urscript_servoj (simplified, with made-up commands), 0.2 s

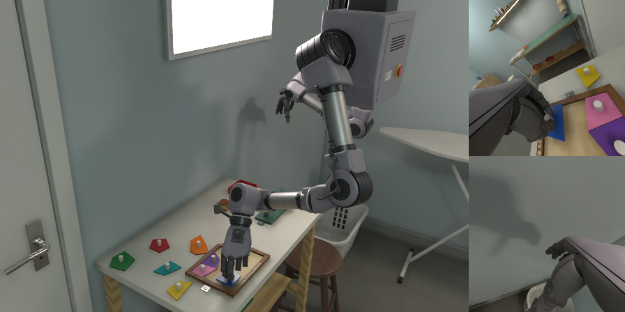R joints 3 12 110 -12 -81 41, 480 -387 1079, 6 1 -100, 78 -62 4, 96, tips 15 -12 123, 26 105 124, 5 106 125, -16 106 122, -40 102 103. L joints -34 15 102 -19 -88 125, 136 462 890, -2 2 -100, 41 -91 -3, 5, tips 16 -38 123, 22 -60 124, 5 -57 124, -12 -43 56, -28 -40 51. Torso joints 666. Base. Camera -421 1203 1671, 55 -73 -41, -80 -61 2
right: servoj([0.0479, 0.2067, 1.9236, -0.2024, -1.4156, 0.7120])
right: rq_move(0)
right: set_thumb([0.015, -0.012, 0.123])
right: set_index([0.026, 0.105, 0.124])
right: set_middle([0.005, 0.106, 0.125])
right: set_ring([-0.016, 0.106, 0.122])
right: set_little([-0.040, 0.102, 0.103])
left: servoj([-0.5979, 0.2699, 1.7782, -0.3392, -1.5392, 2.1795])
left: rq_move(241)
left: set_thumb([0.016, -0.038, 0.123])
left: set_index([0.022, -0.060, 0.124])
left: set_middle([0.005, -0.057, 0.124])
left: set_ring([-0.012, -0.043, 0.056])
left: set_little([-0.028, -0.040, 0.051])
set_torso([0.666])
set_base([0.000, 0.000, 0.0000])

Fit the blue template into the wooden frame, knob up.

left: servoj([-0.5902, 0.2676, 1.7668, -0.3381, -1.5414, 2.1780])
left: rq_move(255)
left: set_thumb([0.016, -0.044, 0.121])
left: set_index([0.022, -0.056, 0.123])
left: set_middle([0.005, -0.053, 0.122])
left: set_little([-0.027, -0.040, 0.051])
